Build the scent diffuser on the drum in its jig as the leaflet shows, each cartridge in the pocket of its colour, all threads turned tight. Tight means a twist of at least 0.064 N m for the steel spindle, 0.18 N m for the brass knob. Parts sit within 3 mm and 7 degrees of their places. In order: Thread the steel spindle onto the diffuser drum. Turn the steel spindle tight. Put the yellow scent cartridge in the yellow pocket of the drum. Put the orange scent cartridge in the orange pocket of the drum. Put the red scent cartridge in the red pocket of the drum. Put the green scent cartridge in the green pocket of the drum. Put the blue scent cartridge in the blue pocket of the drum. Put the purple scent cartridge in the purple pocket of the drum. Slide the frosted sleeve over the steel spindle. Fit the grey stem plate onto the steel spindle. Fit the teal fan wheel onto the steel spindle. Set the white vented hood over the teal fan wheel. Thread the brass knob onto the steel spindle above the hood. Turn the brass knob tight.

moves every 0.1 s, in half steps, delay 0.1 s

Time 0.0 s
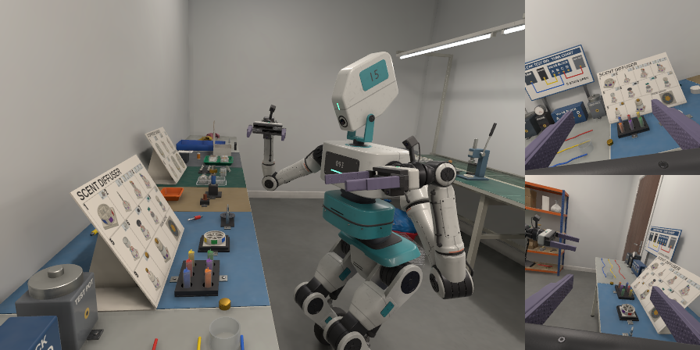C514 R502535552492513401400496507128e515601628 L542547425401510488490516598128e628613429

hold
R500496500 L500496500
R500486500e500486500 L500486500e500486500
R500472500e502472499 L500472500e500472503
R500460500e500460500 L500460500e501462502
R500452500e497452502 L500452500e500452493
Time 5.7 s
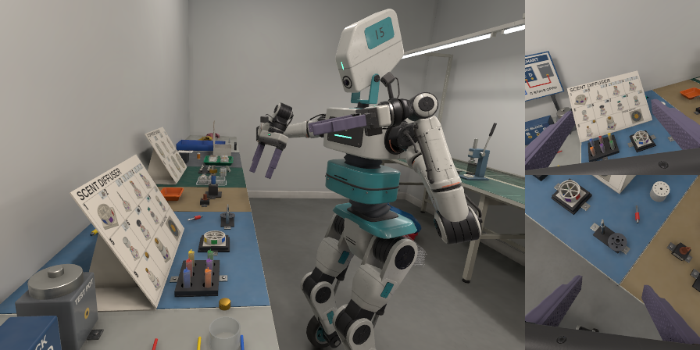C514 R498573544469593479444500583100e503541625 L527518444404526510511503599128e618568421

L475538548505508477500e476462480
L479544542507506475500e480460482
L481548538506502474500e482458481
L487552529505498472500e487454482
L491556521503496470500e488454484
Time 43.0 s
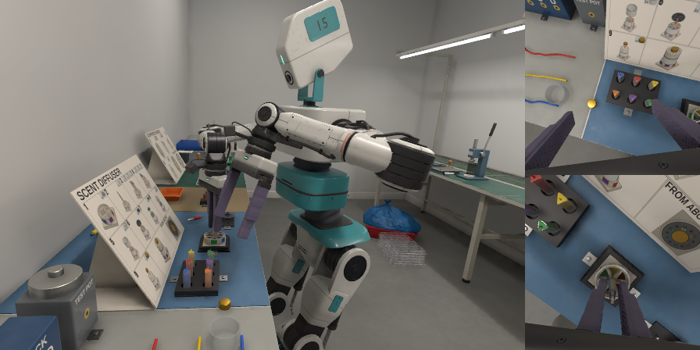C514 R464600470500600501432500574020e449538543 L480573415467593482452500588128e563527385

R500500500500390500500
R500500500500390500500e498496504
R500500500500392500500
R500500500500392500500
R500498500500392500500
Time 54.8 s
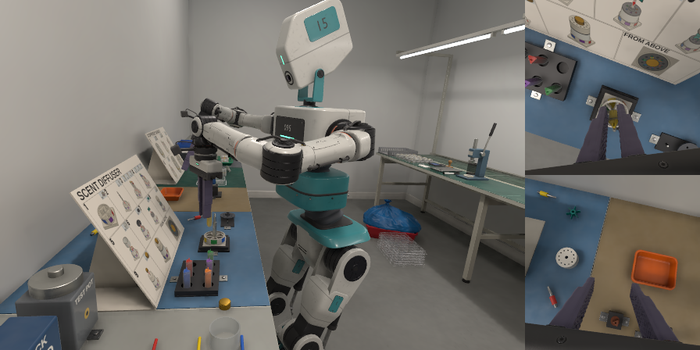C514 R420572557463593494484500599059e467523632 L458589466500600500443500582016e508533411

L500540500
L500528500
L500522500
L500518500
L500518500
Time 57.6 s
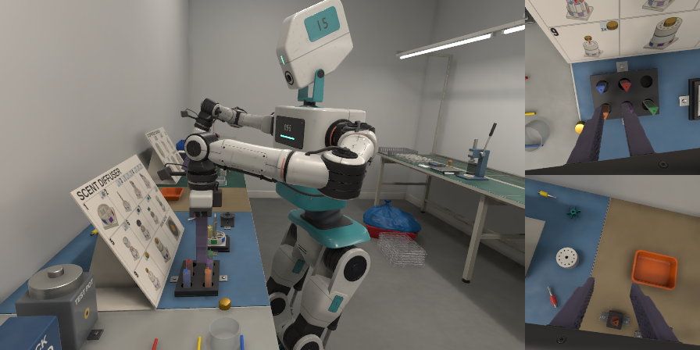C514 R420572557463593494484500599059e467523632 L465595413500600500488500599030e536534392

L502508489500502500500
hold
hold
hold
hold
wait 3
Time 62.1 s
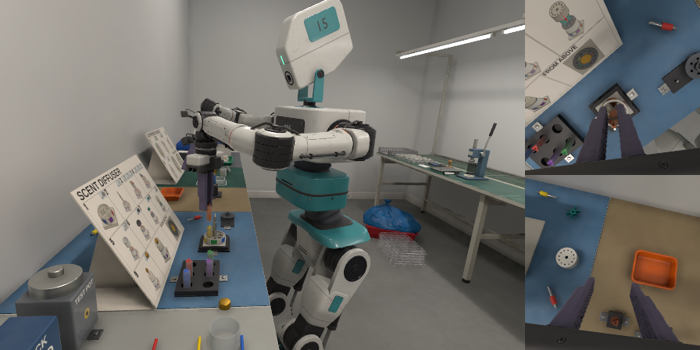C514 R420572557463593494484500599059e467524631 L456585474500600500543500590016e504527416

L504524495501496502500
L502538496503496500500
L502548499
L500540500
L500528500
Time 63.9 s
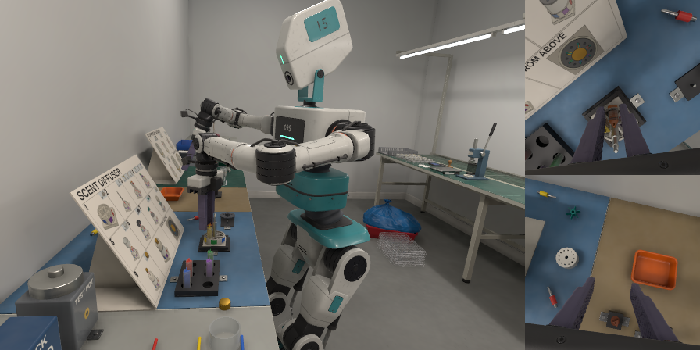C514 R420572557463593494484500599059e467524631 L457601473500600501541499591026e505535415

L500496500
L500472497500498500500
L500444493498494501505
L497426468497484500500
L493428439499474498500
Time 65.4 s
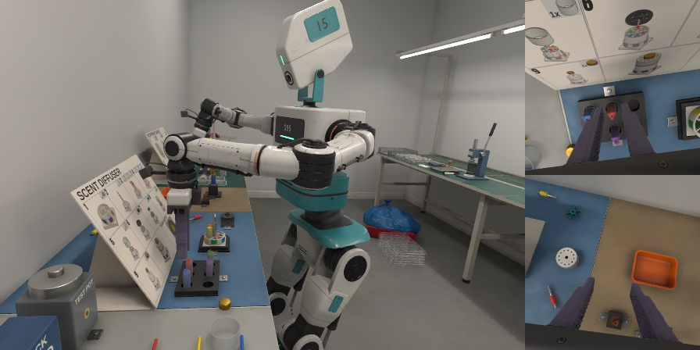C514 R420572557463593494484500599059e467524632 L452597421500600500490500600030e523532398

hold
hold
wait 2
L500500503
hold
hold
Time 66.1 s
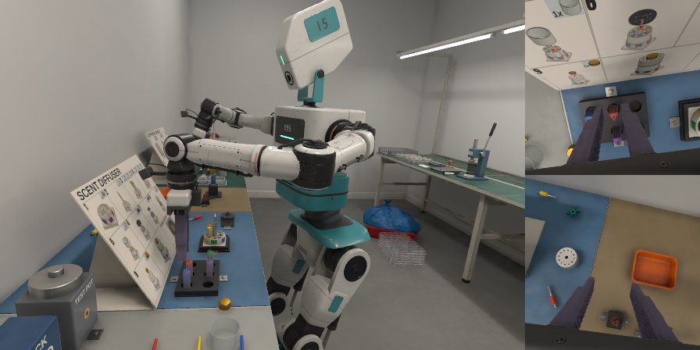C514 R420572557463593494484500599059e467524631 L451597421500600500490500600030e523532398

hold
L500516500
L500530500
L502532499
L502526499500500500470
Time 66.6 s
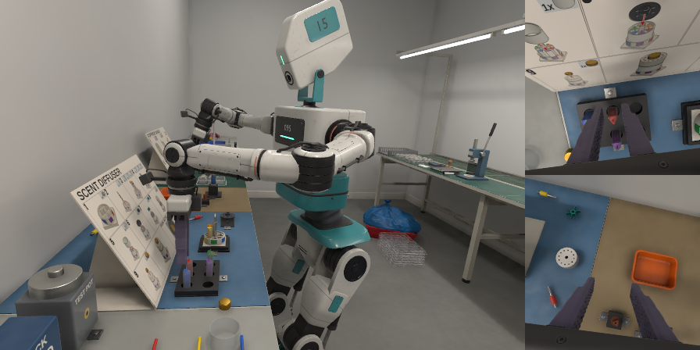C514 R420572557463593494484500599059e467524631 L451602421500600500490500600030e523534399

L502516499
hold
hold
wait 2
L500496500
L498472501
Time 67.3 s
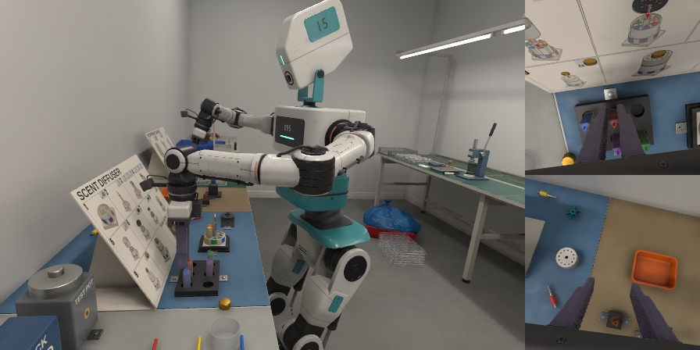C514 R420572557463593494484500599059e467524631 L452604421500600500490500600016e523535399

L500446510500506500500
L502442548500532500500
L504450588502560499500
L501454610499574498500
L498454617499580498500
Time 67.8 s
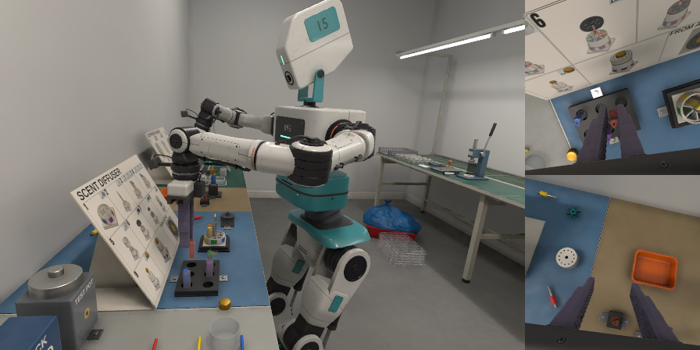C514 R420572557463593494484500599059e467524631 L452591434500600500522500598016e517529402

L498456620502580499500e445472547
L498458620502580499500
L504462618500582500500
L512472612502584499500
L534500589502578499500
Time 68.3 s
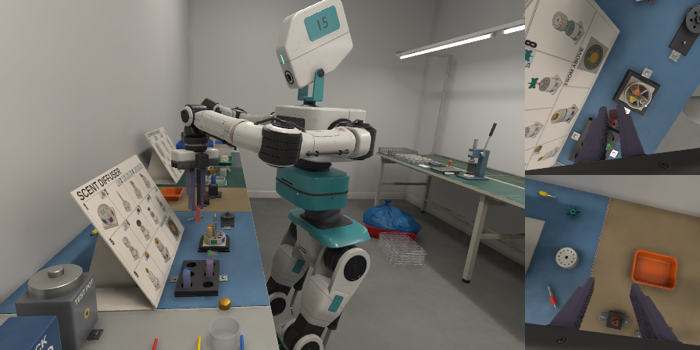C514 R420572557463593494484500599059e467523632 L452580464500600499580501560016e506523414

L556528561503568500500
L554536530503548500500
L536528509502526499500
L518516502500510497500
hold
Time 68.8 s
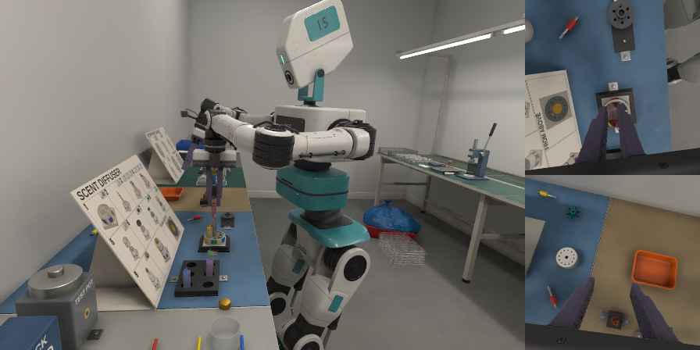C514 R420572557463593494484500599059e467523632 L463585479500600500600500508016e504527416

L502502499500500500500
L500500500
L499502498
L499510496
L500524493
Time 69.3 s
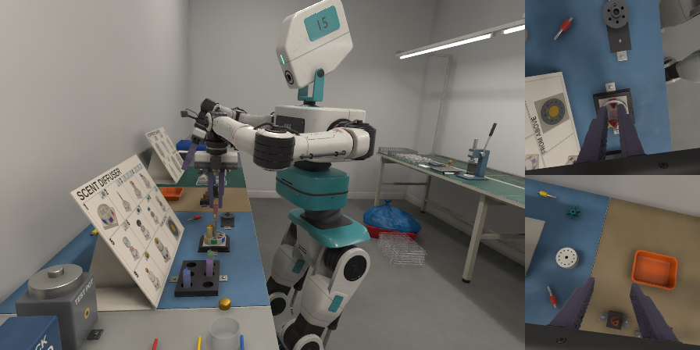C514 R420572557463593494484500599059e467523632 L464586479500600500600500508016e504527416

L501538494
L500546497
L499540498
L500528500
L500522500
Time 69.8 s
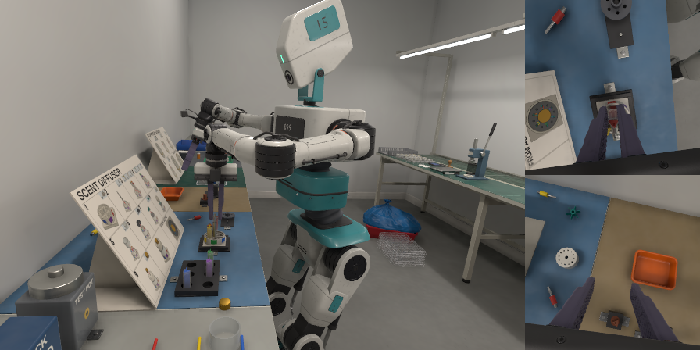C514 R420572557463593494484500599059e467523632 L464596478500600500600500508016e505533415

L500520500
L500518500
L500516500
hold
L500502500
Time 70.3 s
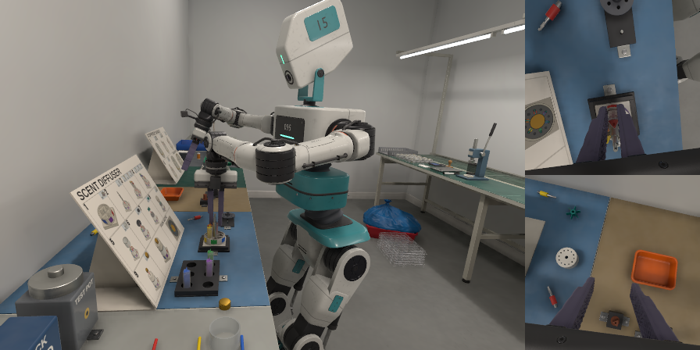C514 R420572557463593494484500599059e467523632 L464601478500600500600500508016e505535415

hold
hold
L500500500500500500510
L500500500500500500509
hold
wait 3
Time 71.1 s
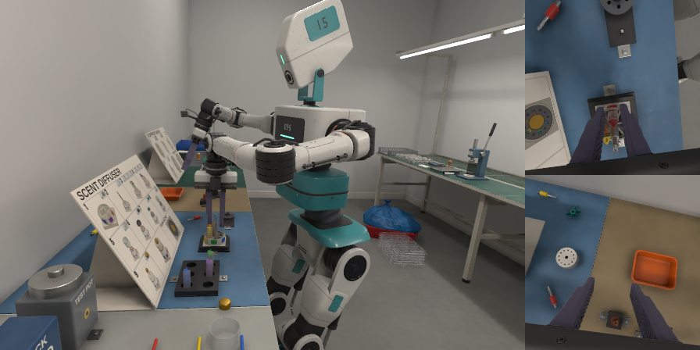C514 R420572557463593494484500599059e467523632 L464601478500600500600500508025e505535415

L500488500
L499464498500496500500
L499434496500478500500
L500412490500452500500
L500414476500432500505
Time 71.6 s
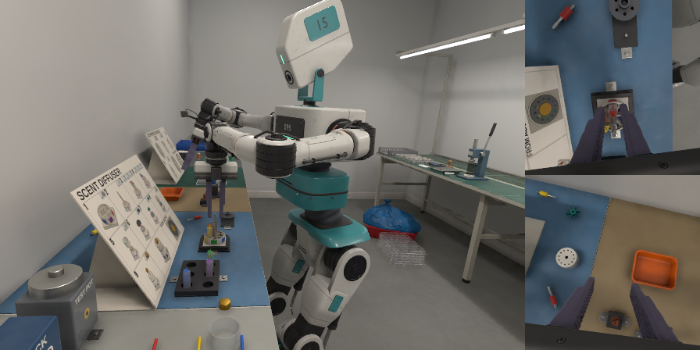C514 R420572557463593494484500599059e467523632 L464588477500600500596500526025e505528415

L498440457500422500500
L498478435500420500500
L497516414500420500500
L498542401500418500500
L497550396500418500500
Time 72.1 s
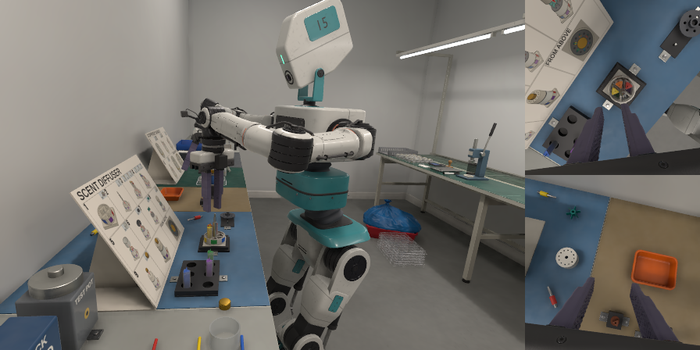C514 R420572557463593494484500599059e467523632 L463583460499600500557500582030e512526407

L498548401500422500500
L498544405500428500500
L498538425500442500500
L498532452499464498500
L498520477497482500500
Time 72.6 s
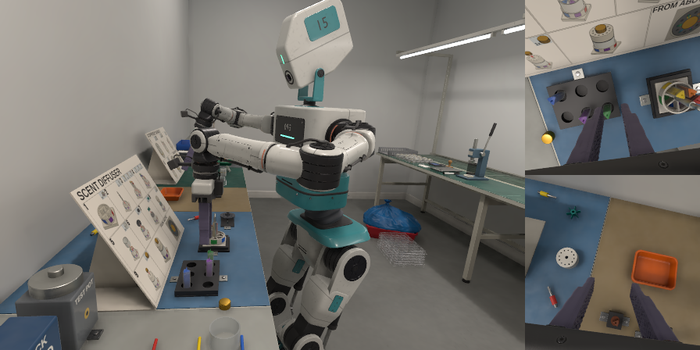C514 R420572557463593494484500599059e467523632 L463596435500600501493499600030e527532396

L500508490
hold
hold
hold
L501514502
L503530500501502502500
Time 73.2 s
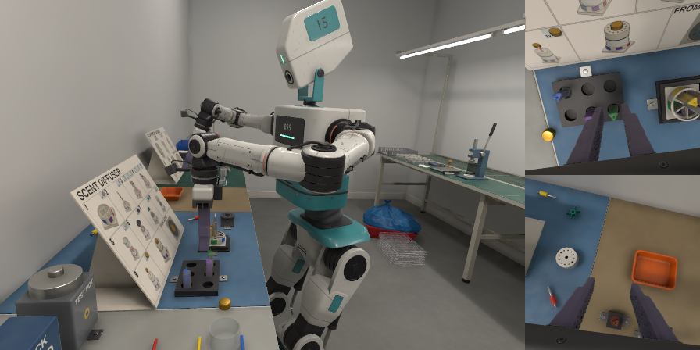C514 R420572557463593494484500599059e467523632 L463597434500600499490501600030e527533396

L502534499
L500526500500500500470
L498514501
hold
hold
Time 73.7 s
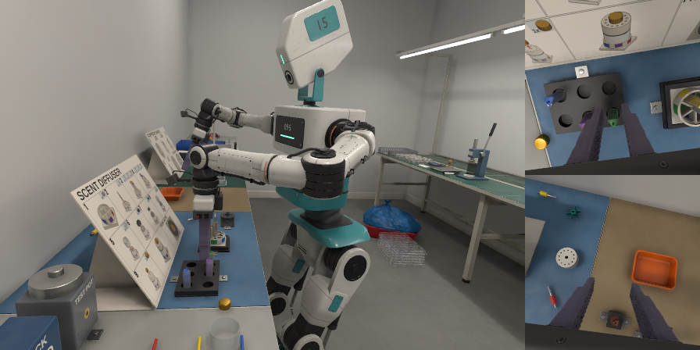C514 R420572557463593494484500599059e467523632 L463604434500600500491500600030e528536396

hold
hold
L500496500
L501472502500496500500
L500446507500488500500e494470499
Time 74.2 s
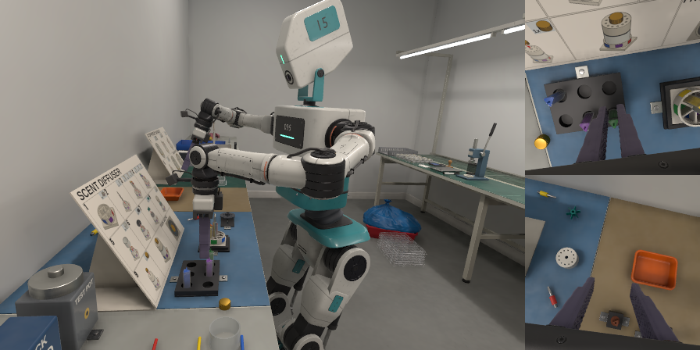C514 R420572557463593494484500599059e467523632 L463601434500600500490500599016e528535396

L501444522500458500500
L502454538502426499500
L504462546500412500500
L505468551500408500500
L505470551500408500500
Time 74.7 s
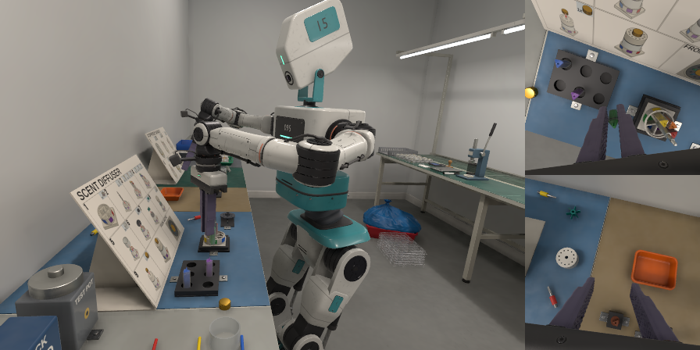C514 R420572557463593494484500599059e467524632 L464589442499600500438500578016e524530397

L504474554502408499500
L505484558502410499500
L505492558500416500500
L504500546500434500500
L502506533502456499500
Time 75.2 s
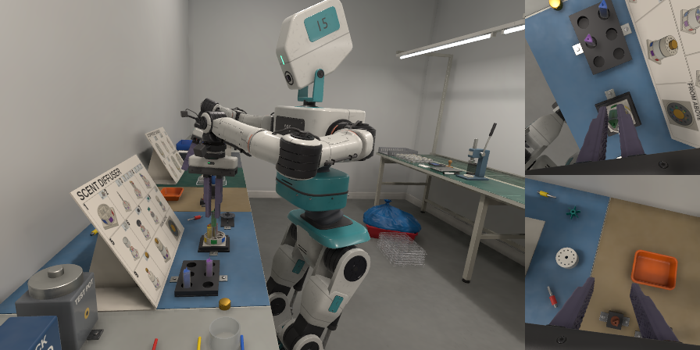C514 R420572557463593494484500599059e467524631 L465584458500600499400500507016e516528403

L503506518502478499500
hold
hold
hold
hold
L498512504
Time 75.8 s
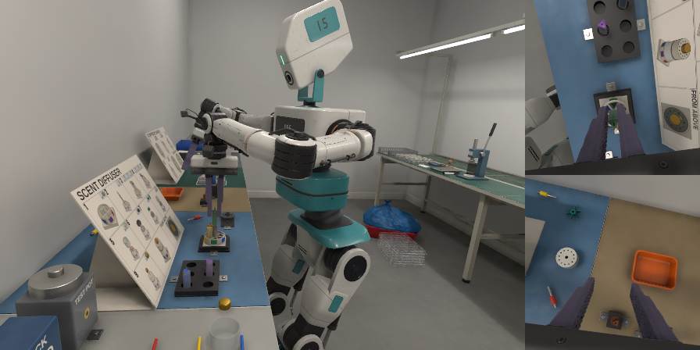C514 R420572557463593494484500599059e467524631 L465585461500600500400500492016e514529405

L499526508
L500540507
L500546503
L500540500
L500528500
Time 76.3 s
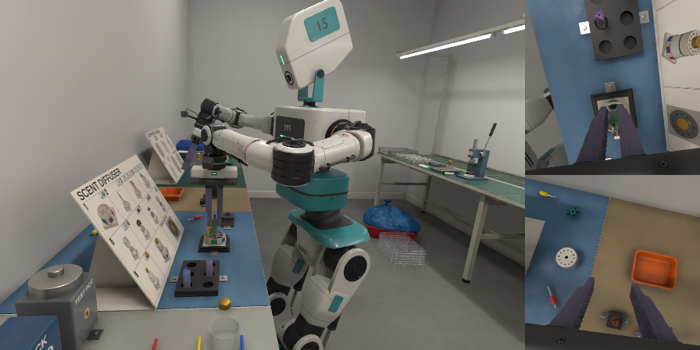C514 R420572557463593494484500599059e467524632 L465595462500600500400500492016e514534406

L499520498
L500518500e502502499
L500518500
L500516500
L500510500
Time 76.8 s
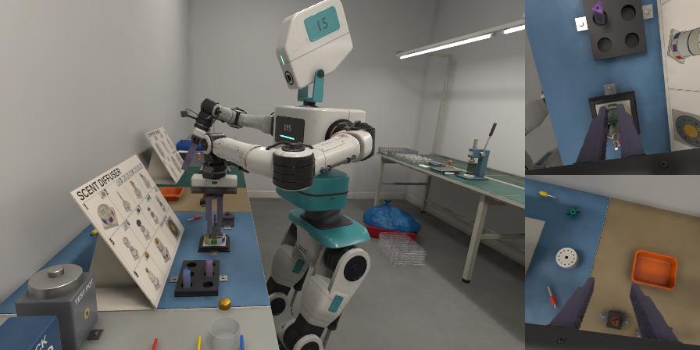C514 R420572557463593494484500599059e467524632 L465600462500600500400500492016e514535406

hold
hold
L500502500500500500510
L500502500500500500509
hold
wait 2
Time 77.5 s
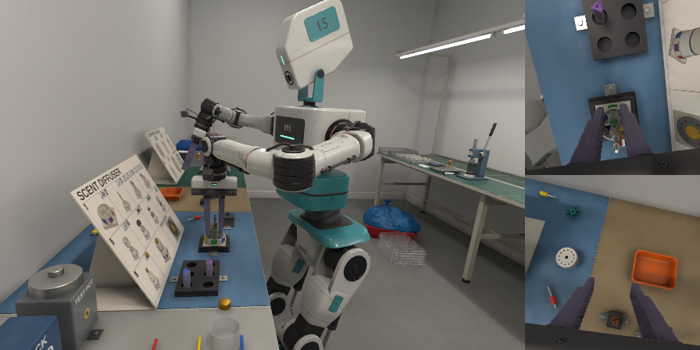C514 R420572557463593494484500599059e467524632 L465601462500600500400500492026e514536406

hold
L499486498500502500500
L498464494500506500500
L492452476500524500500
L487456448500552500500
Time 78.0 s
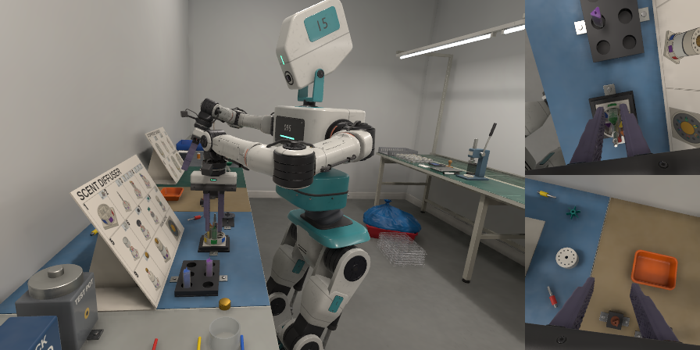C514 R420572557463593494484500599059e467524632 L464596461500600500400500497025e514534405

L482468424500570500505
L481484415500578500500
L480498414500580500500
L479510412500582500500
L477516410498582501500
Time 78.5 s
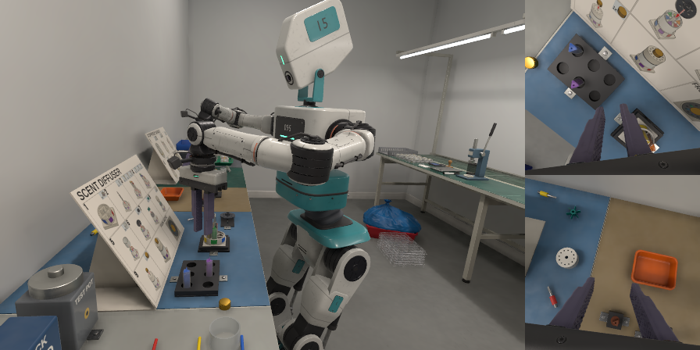C514 R420572557463593494484500599059e467524632 L459591439500600501421500561030e521530399

L478518408500580503500
L477518410501576502500
L480518414498566501500
L483516428498550501500
L489512451498532501500
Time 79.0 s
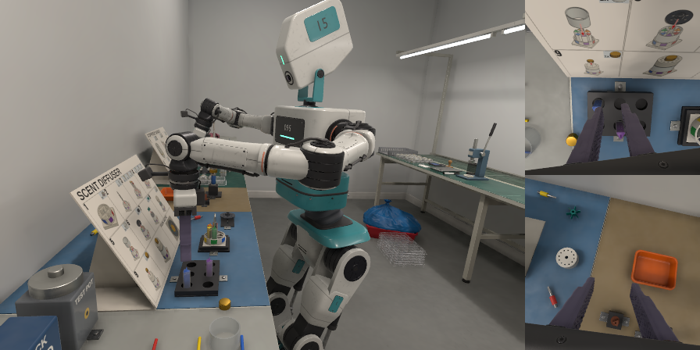C514 R420572557463593494484500599059e467524632 L453596413500600501482499598030e526531396

L493506473498518501500
hold
L499500498
hold
hold
L500514500
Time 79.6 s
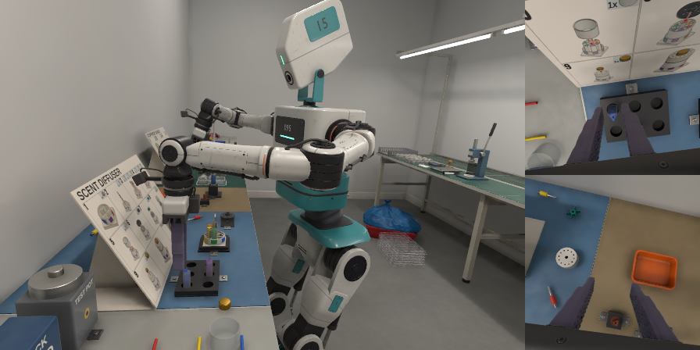C514 R420572557463593494484500599059e467524632 L452597410500600500490500599030e526531396

L502530499
L502534499500502500500
L500526500500502500470
L500514500
hold
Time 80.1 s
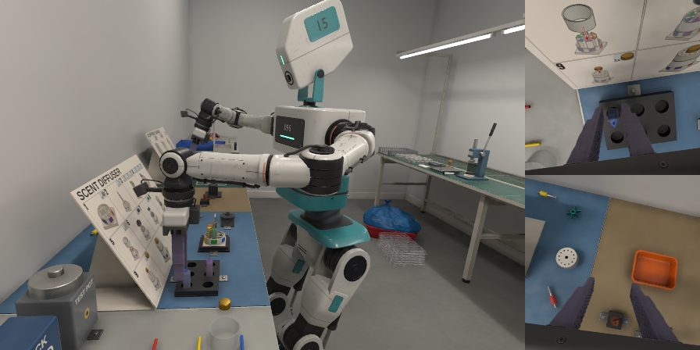C514 R420572557463593494484500599059e467524632 L453604410500600500491500600030e527534396

hold
hold
hold
L500496500
L498476501
